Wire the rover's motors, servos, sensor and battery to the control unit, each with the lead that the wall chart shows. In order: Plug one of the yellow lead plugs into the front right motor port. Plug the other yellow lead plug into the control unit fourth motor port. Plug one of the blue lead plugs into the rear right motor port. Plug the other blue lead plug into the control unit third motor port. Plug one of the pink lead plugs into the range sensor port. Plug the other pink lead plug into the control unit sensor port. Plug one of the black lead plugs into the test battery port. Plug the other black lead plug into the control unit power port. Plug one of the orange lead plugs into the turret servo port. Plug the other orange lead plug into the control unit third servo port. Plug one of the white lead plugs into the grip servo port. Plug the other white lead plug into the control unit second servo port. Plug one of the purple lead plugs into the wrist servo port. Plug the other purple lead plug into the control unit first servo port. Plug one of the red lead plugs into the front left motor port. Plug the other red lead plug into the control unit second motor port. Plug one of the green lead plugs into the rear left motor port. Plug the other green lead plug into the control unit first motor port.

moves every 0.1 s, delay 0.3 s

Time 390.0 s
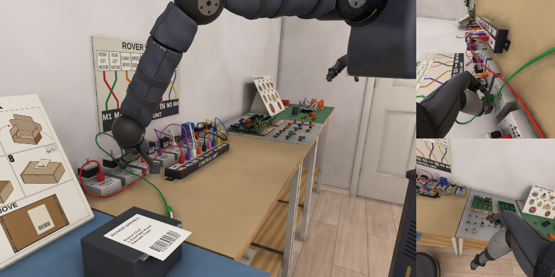C515 R646514560476594476428500569096t515488623i521606624m504606625r487607622l472604602e742464511 L439573442438568538453507412003t514465624i516439625m506455563r490457556l478458551e494473389

L499507498501498499500m500500499
L499508498501498499500i507534483r500500499
L499509498501498499500t506468484
L499510498501499499500
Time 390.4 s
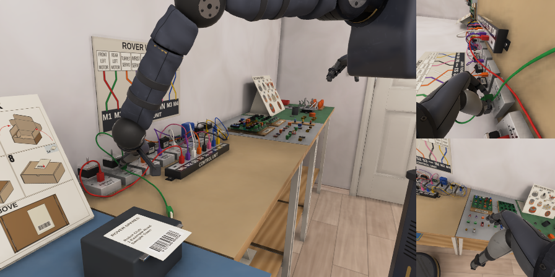C515 R646514560476594476428500569096t515488623i521606624m504606625r487607622l472604602e742464511 L439573442438567539454509412001t513463623i516439625m506455564r490457557l478458551e494474390

L498510498501499498500
L498510497
hold
Lt509469485i507536482
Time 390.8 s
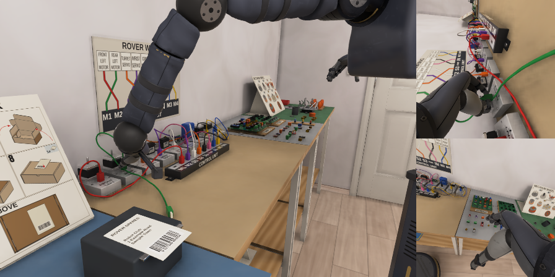C515 R647514560476594476428500569096t515488623i521606624m504606625r487607622l472604602e742464511 L439574442437567540456512411000t511462623i515438625m506455563r490457556l478459551e495477390

hold
hold
L498504498501499499500
L497506497505499497500i507537481
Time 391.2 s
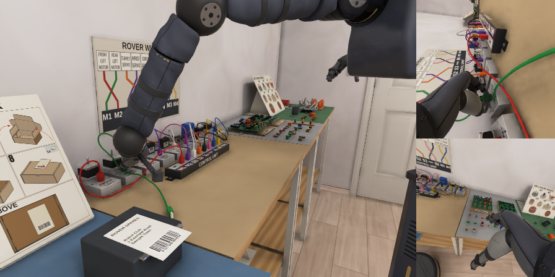C515 R646514560476594475428500569096t515488623i521606624m504606625r487607622l472604602e742464511 L439576442438567540457513411000t510461622i516438626m506455563r490457556l478459551e495478390

L497506497502499499500
L498507498495499502500
hold
L497506498499499499500
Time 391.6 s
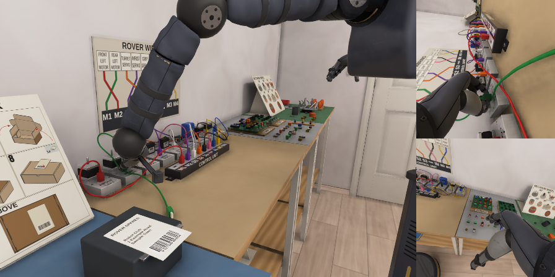C515 R646514560476594476428500569096t515488623i521606624m504606625r487607622l472604602e742464511 L439576442439567542458518411000t510461622i516438626m506455563r490457556l478459551e495480390

L497506498501499498500
hold
hold
L497506498499500500500
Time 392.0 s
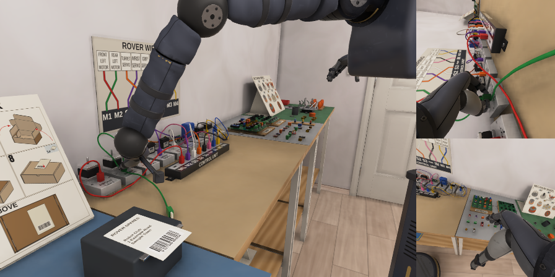C515 R647514560476594476428500569096t515488623i521606624m504606625r487607622l472604602e742464511 L440576442437567540458515410000t509461622i515437626m506455563r490457556l478459551e495479390

hold
hold
L497506499497500500500t509475489i506532485m500500501r500500501l500500501
L498505500495502502500t507492497i503516494m500500502r500502504l501502503
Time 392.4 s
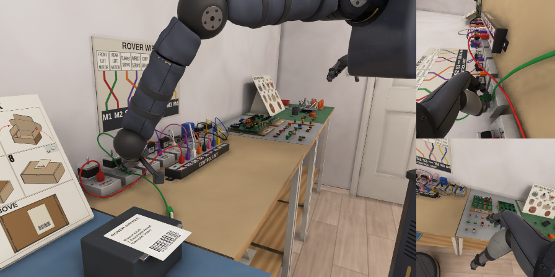C515 R647514560476594475428500569096t515488623i521606624m504606625r487607622l472604602e742464511 L440576442438567541459516410000t509461622i515437626m506455563r490457556l478459551e495479390

L499504501493503502500t506509502i500499499m500501506r500502508l501503505
L499503502493503502500t505514502i499494500m500501510r500501505l501501504
L499503501495502502500t504514502i499494500r500500502l500500503
L500500500t504513501m500500505r500500502
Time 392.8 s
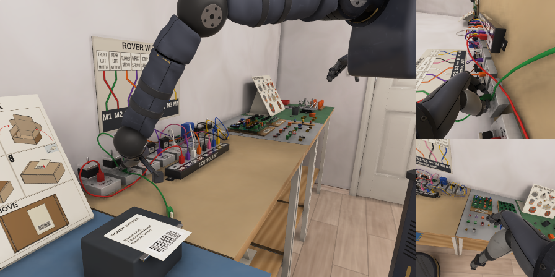C515 R647514560476594476428500569096t515488623i521606624m504606625r487607622l472604602e742464511 L440576442437567540457512411001t510462623i516437626m506455564r490458559l478460553e495478390

L502498498t504510501l500500502
L504495497t505507501r500500502
L513484492498500500500i500501500l501500502
L524469487497501501500t500498500r500501501
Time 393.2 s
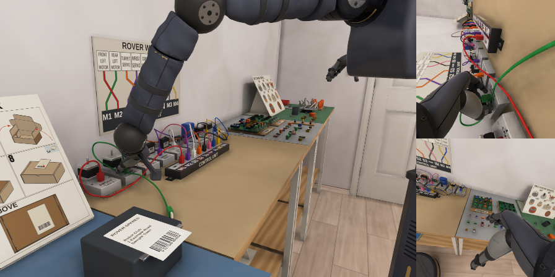C515 R646514560476594476428500569096t515488623i521606624m504606625r487607622l472604602e742464511 L440576442437568537454506411018t514477624i515431625m506457574r490459564l478461557e494476390

L533455481496502501500t498495500
L538449476496503499500t498495500
L535447471492507492500
L529447467488512485500
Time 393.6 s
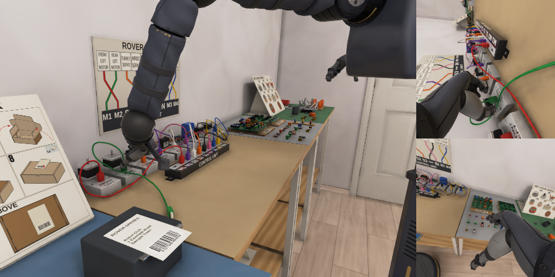C515 R645514560476594476428500569096t515488623i521606624m504606625r487607622l472604602e742464511 L446568438436569535454503411020t517479625i515432625m506457574r490460566l479461559e494465388

L523455465484516479500
L519467465481518476500
L517488465478518475500
L516509465477518476500
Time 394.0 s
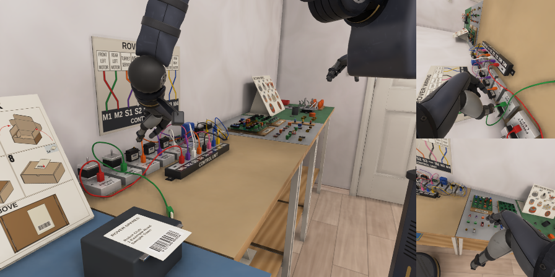C515 R646514560476594476428500569096t515488623i521606624m504606625r487607622l472604602e742464511 L461546425450581532443498418016t515475625i515432625m506457574r490460566l479461559e498436391

L516532466476518478500e481534523
L516548467475518480500e479550515
L513555473479514484500
L510552480486510489500e492555481
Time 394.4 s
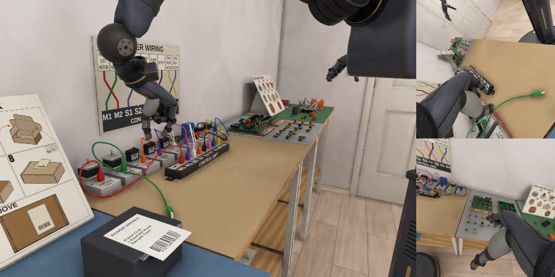C515 R646514560476594476428500569096t515488623i521606624m504606625r487607622l472604602e742464511 L471546408491599508421498439016t515475625i515432625m506457574r490460566l479461559e494434406

L506543488492505495500e500546468
L502532495e506535464
L500519500e505523475
Le503510490
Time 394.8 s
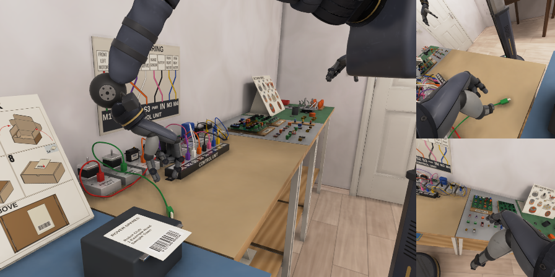C515 R646514560476594475428500569096t515488623i521606624m504606625r487607622l472604602e742464511 L476566399508599486412501452016t515475625i515432625m506457574r490460566l479461559e490452404

L499501501
hold
hold
hold
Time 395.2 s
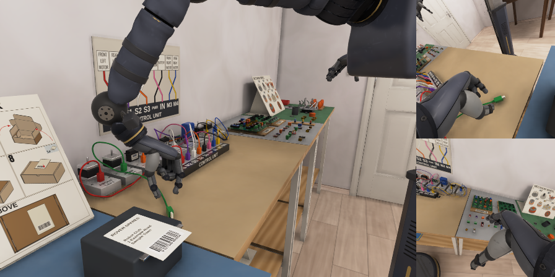C515 R646514560476594476428500569096t515488623i521606624m504606625r487607622l472604602e742464511 L476573398508599485412500453016t515475625i515432625m506457574r490460566l479461559e492462393

L501502501495501497500
L501504501489502494500
L500505498486503494500
L499505498485503494500
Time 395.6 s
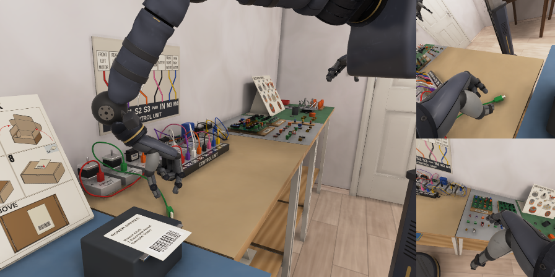C515 R646514560476594476428500569096t515488623i521606624m504606625r487607622l472604602e742464511 L476573398508598484412500453016t515475625i515432625m506457574r490460566l479461559e492462393

L500506499484503493500
L501507501484503493500
L501509500482503492500
L501512500480504491500
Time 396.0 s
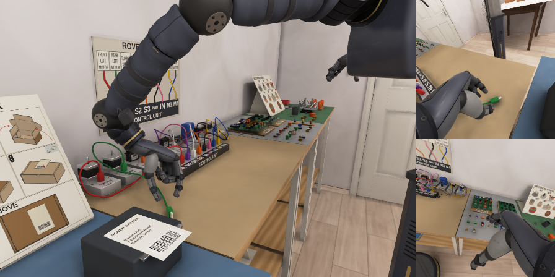C515 R646514560476594476428500569096t515488623i521606624m504606625r487607622l472604602e742464511 L477575397518591462410500456016t515475625i515432625m506457574r490460566l479461559e498483385

L501516500482504492500
L501518500487503495500
L501514499492502497500
hold
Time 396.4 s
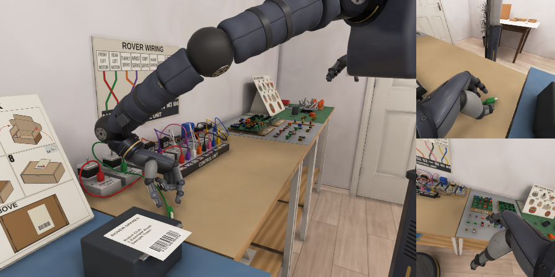C515 R646514560476594476428500569096t515488623i521606624m504606625r487607622l472604602e742464511 L477580396526575440408500461016t515475625i515432625m506457574r490460566l479461559e500501398

L500501499
hold
hold
hold
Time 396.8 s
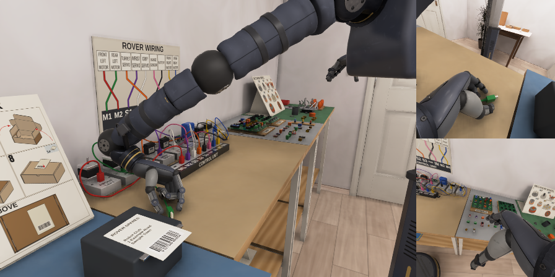C515 R646514560476594476428500569096t515488623i521606624m504606625r487607622l472604602e742464511 L478583396527570434407500462016t516475625i515432625m506457574r490460566l479461559e501506407

Lt499498499i500501500
Lt499494500i500505500
hold
Lt499495500i500506500
Lt499494500i500506500
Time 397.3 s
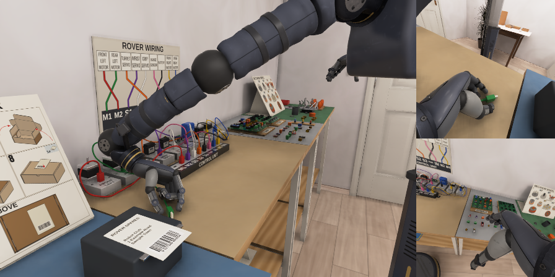C515 R646514560476594476428500569096t515488623i521606624m504606625r487607622l472604602e742464511 L478583396527570434407500462015t516474624i515432626m506457574r490460566l479461559e501506407

Lt500494500i501506500
Lt499494500i501506500
Li501506500
Lt500493498i501507498
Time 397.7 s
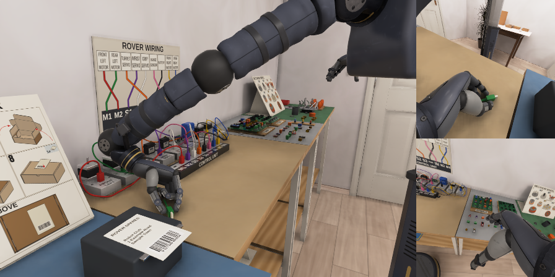C515 R646514560476594476428500569096t515488623i521606624m504606625r487607622l472604602e742464511 L478583396527570434407500462003t516466625i516441626m506457574r490460566l479461559e501506407

Lt500486496i502513496m500500497r500499498l500500498
Lt500483494i502516494r500500497
Lt500488496i502511496m500500497r500500497l501500497
Lt500489497i502510497m500500497r500500497
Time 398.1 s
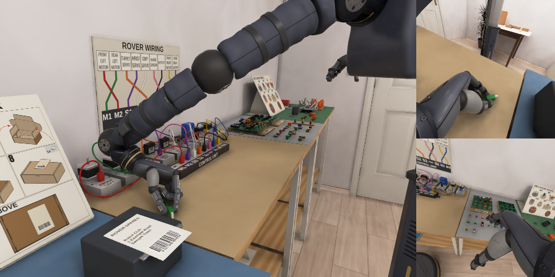C515 R646514560476594476428500569096t515488623i521606624m504606625r487607622l472604602e742464511 L478583396527570434407500462001t516465625i516442626m506457574r490460566l479461559e501506407

Lt500490497m500500497r500500497l500500498
Li501510497m500500497r500500497l500500498
Lm500500497l500499498
Lr500499498
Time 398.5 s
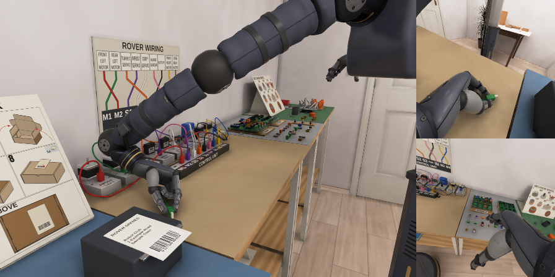C515 R646514560476594476428500569096t515488623i521606624m504606625r487607622l472604602e742464511 L478583396527570434407500462000t516464625i516442626m507456569r490460561l479461556e501506407

hold
L500500500
L500496500
L500491500
L499482499
L500475499
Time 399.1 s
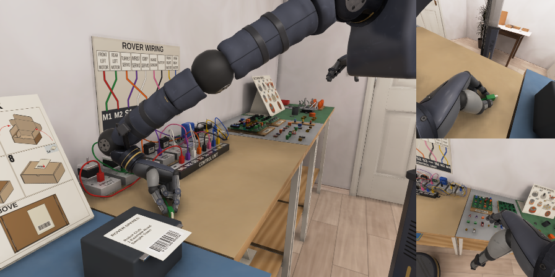C515 R646514560476594476428500569096t515488623i521606624m504606625r487607622l472604602e742464511 L478583396527570434407500462000t516465625i516442626m507456566r490459559l479460554e501506407

L500478500t501489497i502511497m500499499r499499499l500499499
L501490500
Lt500490497i501510497
L500500500
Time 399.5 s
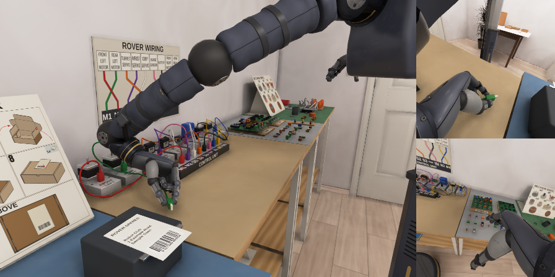C515 R646514560476594476428500569096t515488623i521606624m504606625r487607622l472604602e742464511 L478575396526570434407500463000t515464625i516442626m507456566r490459559l479460554e499498398

hold
L500499500t501490497
L500489500
L500477500500499500500
